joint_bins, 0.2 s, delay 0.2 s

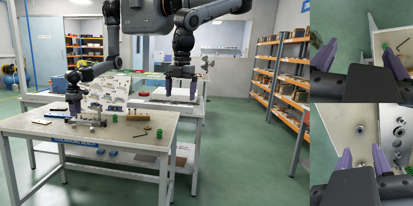R joints -3 -3 -8 88 28 -84 51, 400 -213 98, 0 0 -100, -94 -33 0, 42. L joints 69 76 -91 109 -71 -12 121, 369 424 287, 0 0 -100, 0 -100 0, 94. Torso joints 689. Base. Camera 1094 742 463, -83 -50 -26, -52 85 2

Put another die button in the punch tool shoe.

134 122 142 107 119 145 124 115 128 128 128 128 128 128 128 255 128 128 128 128
